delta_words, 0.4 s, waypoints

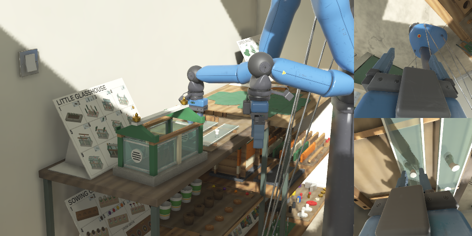R 82 689 2268, 0 100 0, 87 0 -49, 32. L 244 519 1581, 0 100 0, 7 0 100, 94. Base. Camera 734, 0 28 96, 100 -1 0

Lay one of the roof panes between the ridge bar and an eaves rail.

R down 5 tipaway 0 close 32 L right 0 B500500500
